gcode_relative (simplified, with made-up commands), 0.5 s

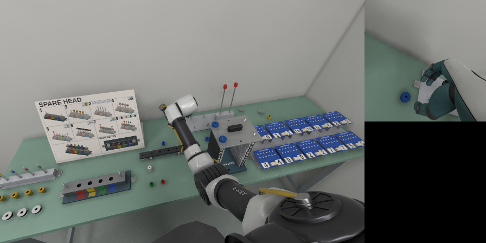R 608 -331 91, 0 0 -100, 90 -44 0, 42, tips 15 18 125, 24 75 125, 6 75 126, -10 40 66, -22 40 59. Base. Head -28 45. Camera 67 -42 713, 62 -33 -71, -47 -88 0

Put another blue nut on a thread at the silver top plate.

G91 G1 X1.3 Y5.1 Z-31.8 A-0.4 B0.1 C9.3 S42.3
